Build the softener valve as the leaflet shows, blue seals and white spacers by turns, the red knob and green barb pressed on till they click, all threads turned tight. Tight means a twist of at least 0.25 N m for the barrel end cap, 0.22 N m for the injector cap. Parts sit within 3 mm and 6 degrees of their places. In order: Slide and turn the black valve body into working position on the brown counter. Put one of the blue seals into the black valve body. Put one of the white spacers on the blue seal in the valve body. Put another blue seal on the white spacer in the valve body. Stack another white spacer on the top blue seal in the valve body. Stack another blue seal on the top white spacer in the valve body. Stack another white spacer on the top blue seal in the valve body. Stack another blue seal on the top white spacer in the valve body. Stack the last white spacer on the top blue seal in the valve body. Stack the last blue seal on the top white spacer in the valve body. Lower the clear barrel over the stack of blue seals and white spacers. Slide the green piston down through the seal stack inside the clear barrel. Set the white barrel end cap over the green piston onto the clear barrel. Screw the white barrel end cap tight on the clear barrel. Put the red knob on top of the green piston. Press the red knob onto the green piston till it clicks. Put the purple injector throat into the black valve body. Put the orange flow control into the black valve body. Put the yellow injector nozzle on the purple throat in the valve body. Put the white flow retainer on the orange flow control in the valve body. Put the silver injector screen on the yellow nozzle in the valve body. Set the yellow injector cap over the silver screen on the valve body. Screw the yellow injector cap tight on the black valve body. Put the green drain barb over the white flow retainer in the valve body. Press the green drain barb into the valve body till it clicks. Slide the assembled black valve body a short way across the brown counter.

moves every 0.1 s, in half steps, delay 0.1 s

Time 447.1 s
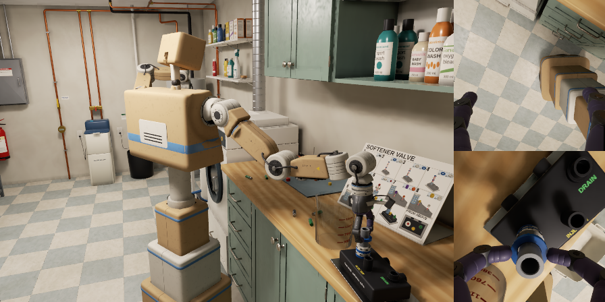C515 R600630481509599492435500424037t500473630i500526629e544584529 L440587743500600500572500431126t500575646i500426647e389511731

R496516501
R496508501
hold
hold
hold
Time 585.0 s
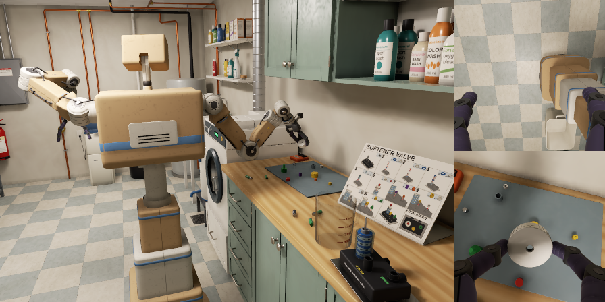C515 R598603685551581529550500413047t500468646i500532647e523603655 L302587680500600500596500528126t500575646i500426647e287511629

B501495477
B501494467
B501492458
B500490449
B500488444
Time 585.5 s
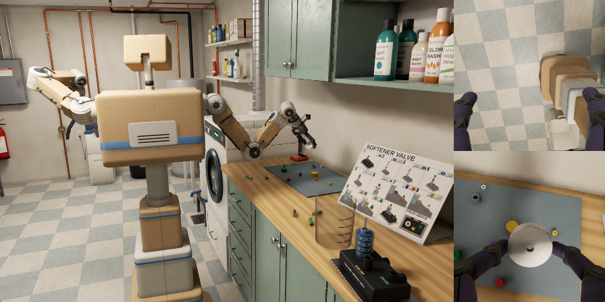C515 R605603669554581524541500409047t500468646i500532647e529603645 L311588692500600500598500519126t500575646i500426647e292511643

B501487436
B501486429
B501485424
B500484420
B500484417
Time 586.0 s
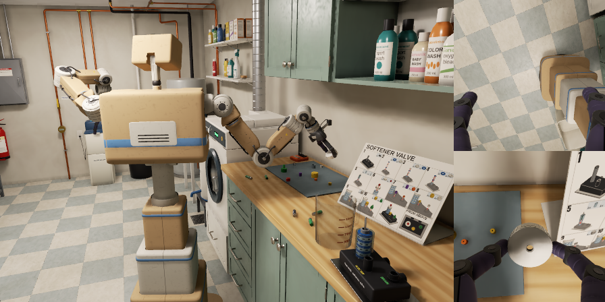C515 R619603624558581511518500402047t500468646i500532647e539603619 L338588716500600500600500495126t500575646i500426647e308511673

B501484418
B501483418
B501483418
B501484421
B500485423
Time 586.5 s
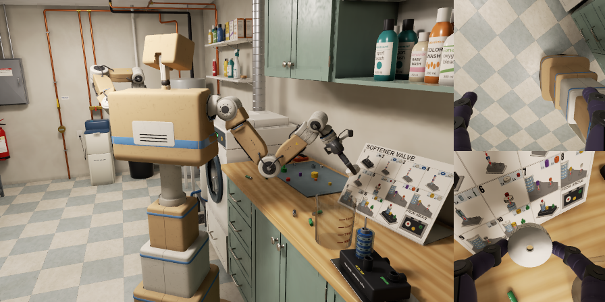C515 R620603564558581493488500401047t500468646i500532647e542603584 L381588737500600500594500465126t500575646i500426647e338511706

B500486428
B501487434
B501487439
B500489447
B500491454
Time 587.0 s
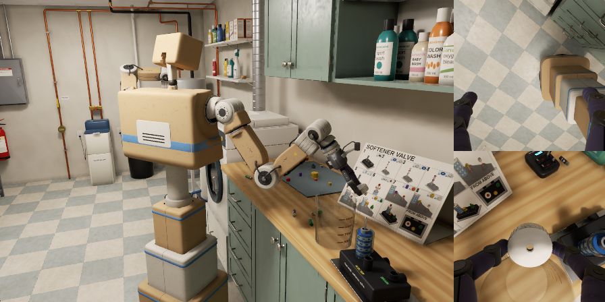C515 R606603515555581478462500407047t500468646i500532647e537603555 L420587744500600500581500442126t500575646i500426647e371511725

B501493463
B501495473
B500496482
B500498491
hold
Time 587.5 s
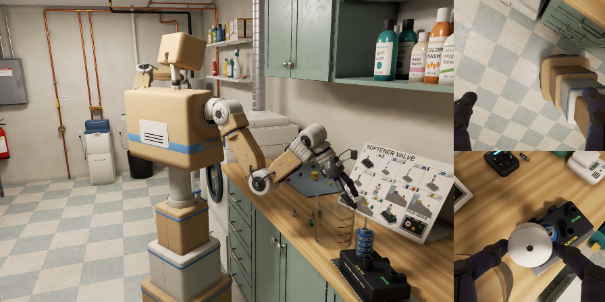C515 R595603493551581471451500413047t500468646i500532647e531603541 L439588744500600500573500432126t500575646i500426647e388511731

hold
R499496496501496502500
R505496486501490504500
R510496477503480505500
R513496470504472509500
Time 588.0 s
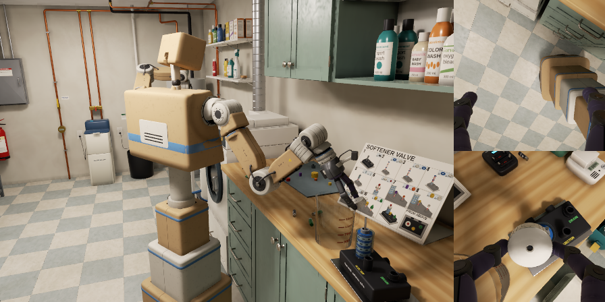C515 R595603492551582473453500412047t500468646i500532647e533602541 L440588744500600500573500432126t500575646i500426647e389511731

R514496467503468512500
R514496465503466512500
R512496468503464512500
R511496472501466512500
R509494473501466512500
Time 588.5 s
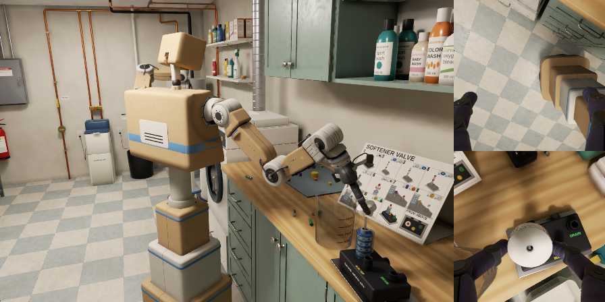C515 R600603484548587491481500402047t500468646i500532647e544590536 L440587744500600500573500432126t500575646i500426647e389511731

R506494476501466512500
R503494481499466511500
R502494483497468511500
R500494485497468511500
R497494488497466511500
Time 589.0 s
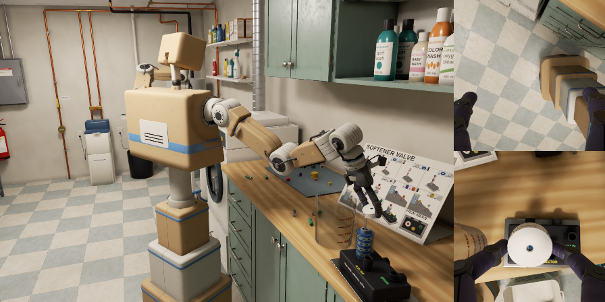C515 R602603478538592505513500401047t500468646i500532647e548577528 L440587744500600500573500432126t500575646i500426647e389511731

R496494491495466512500
R494494491495466512500
R492496494495466512500
R491496496495466512500
R491494498492466510500
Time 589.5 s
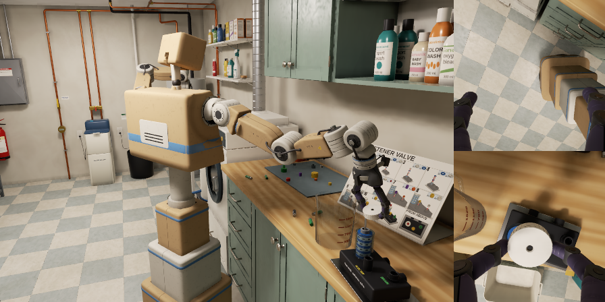C515 R601603476524596512543500410047t500468646i500532647e549566521 L440587744500600500573500432126t500575646i500426647e389511731

R491494498492466510500
R489496499492466510500
R489496499492466508500
R489496499492466508500
R489496499492466508500
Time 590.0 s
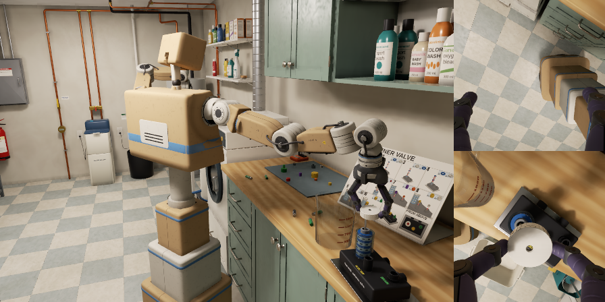C515 R599603475511599511570500428047t500468646i500532647e549559519 L440587744500600500573500432126t500575646i500426647e389511731

R491498498489466507500
R491500498489466505500
R491500498491468504500
R493502498491470504500
R495502497493476504500
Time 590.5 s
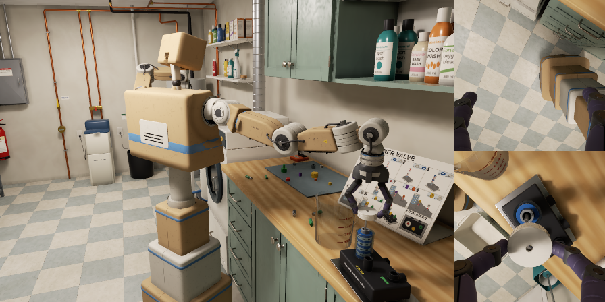C515 R598603475502600504588500453047t500468646i500532647e549558519 L440587744500600500573500432126t500575646i500426647e389511731

R495502497497484503500
hold
hold
R496496501499500498500
hold
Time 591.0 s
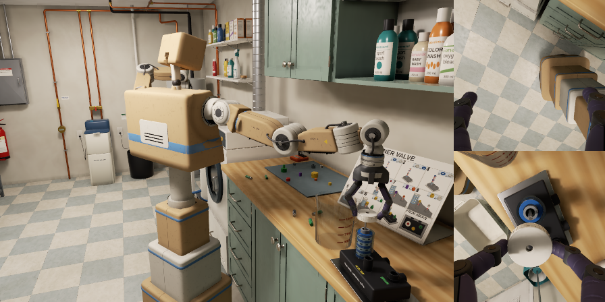C515 R597604474500600500594500465047t500468646i500532647e549558519 L440587744500600500573500432126t500575646i500426647e389511731

hold
R500496506
R502498514
R504500524
R506500530
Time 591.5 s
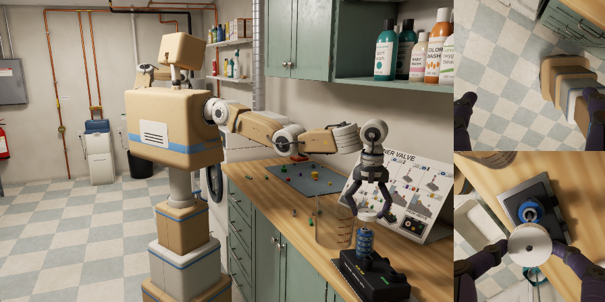C515 R598604475500600500594500465047t500468646i500532647e549560520 L440587744500600500573500432126t500575646i500426647e389511731

R505500526
R503502518
R501506510
R497510503
R496518501
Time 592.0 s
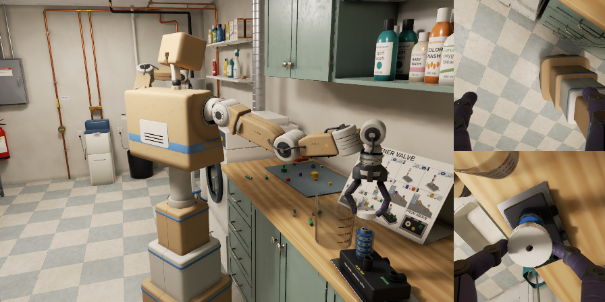C515 R600606481500600500594500465047t500468646i500532647e551565523 L440588744500600500573500432126t500575646i500426647e388511731

R496524499
R498530501
R498532501
R496530499
R496526499
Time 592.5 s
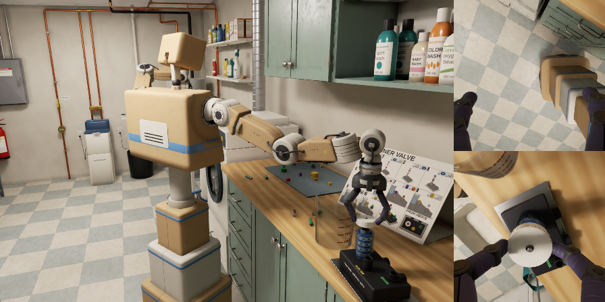C515 R600613481500600500594500465047t500468646i500532647e550568524 L440587744500600500573500432126t500575646i500426647e388511731

R496516501
R496506501
hold
hold
R496500501500540500500t500511498i500482496
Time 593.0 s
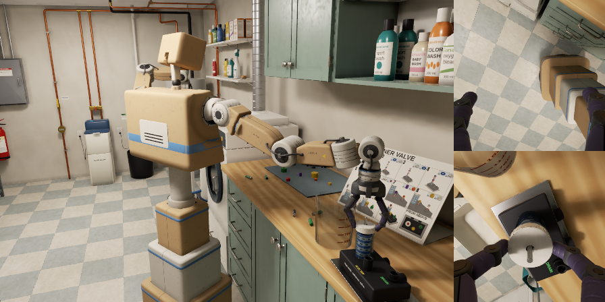C515 R600617481501600500594499465047t500469646i500532647e549570524 L440588744500600500573500432126t500575646i500426647e388511731

R496500501500582500500i500482495
R496500501500600500500
R496500501500602500500
R498500499500602500500
R498500499500604500500
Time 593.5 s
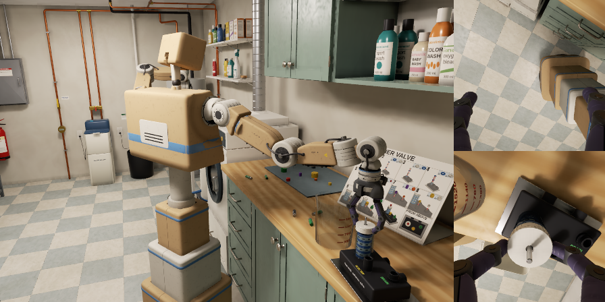C515 R600617481500600500546500411047t500469646i500532646e549572525 L440588744500600500573500432126t500575646i500426647e389511731

R498500499500606500500
R498500499500604500500
R498498499500604500500
R498498499498602501500e505496503
R498500499498604501500
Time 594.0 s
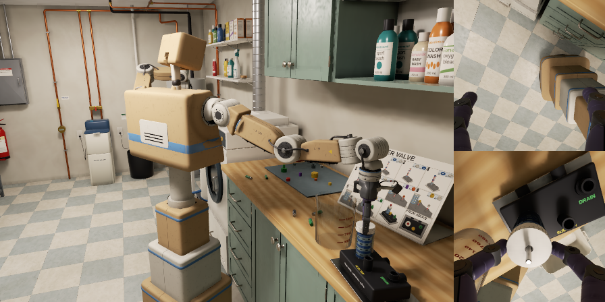C515 R600617481500600501455500411047t500468646i500531646e551569526 L440588744500600500573500432126t500575646i500426647e388511731

R496498499498602499500
R496498499500602500500
R497498497500604500500
R497498497500604500500
R495498497498604501500
